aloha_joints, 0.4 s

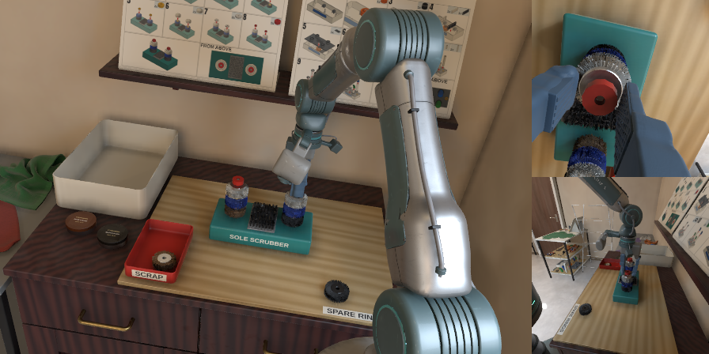R joints -12 40 92 2 51 -68, 607 131 174, -4 1 -100, -98 18 5, 37. Torso joints 330. Camera -409 270 855, 84 -5 -54, 1 -99 11
[-0.213, 0.694, 1.597, 0.030, 0.886, -1.192, 0.41, 0.330]

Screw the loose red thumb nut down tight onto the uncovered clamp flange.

[-0.209, 0.698, 1.590, -0.030, 0.894, -2.028, 0.41, 0.329]
